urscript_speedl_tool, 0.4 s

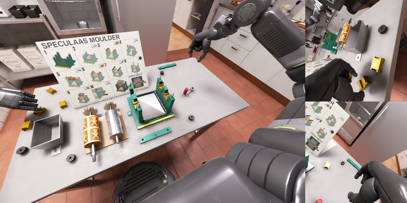R 225 255 476, 0 100 0, -54 0 84, 23, tips 15 20 125, 15 73 126, 6 44 74, -10 40 66, -21 40 59. L -523 428 258, 7 95 32, -98 0 22, 25, tips 15 -19 124, 15 -75 125, 7 -43 74, -10 -40 66, -22 -39 59. Base. Camera 1267, 5 80 60, 100 -6 0

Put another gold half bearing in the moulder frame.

speedl(in_tool([0.000, 0.000, 0.000, 0.00, 0.00, 0.00]), a=5) # right
rq_move(192) # right
set_thumb([0.000, 0.000, 0.000]) # right
set_index([0.000, 0.000, 0.000]) # right
set_middle([0.000, 0.000, 0.000]) # right
set_ring([0.000, 0.000, 0.000]) # right
set_little([0.000, 0.000, 0.000]) # right
speedl(in_tool([0.015, -0.002, 0.045, 0.00, 0.00, 0.00]), a=5) # left
rq_move(219) # left
set_thumb([0.001, -0.010, -0.001]) # left
set_index([0.001, 0.010, -0.001]) # left
set_middle([-0.001, 0.000, -0.003]) # left
set_ring([0.000, 0.000, -0.003]) # left
set_little([0.000, 0.000, 0.000]) # left
set_base([0.000, 0.000, 0.000])
